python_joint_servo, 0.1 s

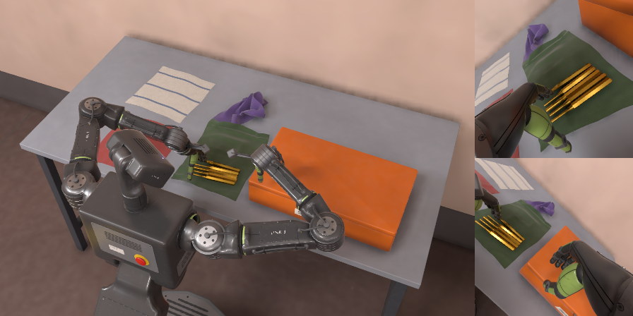R joints 113 70 -98 131 78 -71 54, 412 -219 178, -1 4 -100, 98 21 0, 36, tips 15 21 124, 21 73 125, 4 72 126, -12 73 121, -27 75 109. L joints 96 31 -104 115 63 -74 94, 443 55 46, -18 -7 -98, -98 -3 18, 96, tips 15 12 123, 21 -106 124, 4 -106 126, -12 -107 122, -27 -102 103. Torso joints 333. Base. Camera -691 -660 1562, 61 29 -74, 41 -91 -2
right.servo_j([1.981, 1.216, -1.702, 2.293, 1.358, -1.230, 0.941])
right.gripper.move(0.036)
right.move_thumb(0.015, 0.021, 0.124)
right.move_index(0.021, 0.073, 0.125)
right.move_middle(0.004, 0.072, 0.126)
right.move_ring(-0.012, 0.073, 0.121)
right.move_little(-0.027, 0.075, 0.109)
left.servo_j([1.675, 0.538, -1.809, 2.011, 1.093, -1.298, 1.635])
left.gripper.move(0.096)
left.move_thumb(0.015, 0.012, 0.123)
left.move_index(0.021, -0.106, 0.124)
left.move_middle(0.004, -0.106, 0.126)
left.move_ring(-0.012, -0.107, 0.122)
left.move_little(-0.027, -0.102, 0.103)
torso.move(0.333)
base.move(0.000, 0.000, 0.000)

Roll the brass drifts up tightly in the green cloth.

right.move_middle(0.004, 0.072, 0.125)
right.move_little(-0.027, 0.074, 0.109)
left.servo_j([1.671, 0.541, -1.812, 2.013, 1.087, -1.296, 1.636])
left.move_index(0.021, -0.105, 0.124)
left.move_middle(0.004, -0.106, 0.125)
left.move_ring(-0.012, -0.106, 0.121)
left.move_little(-0.028, -0.105, 0.102)
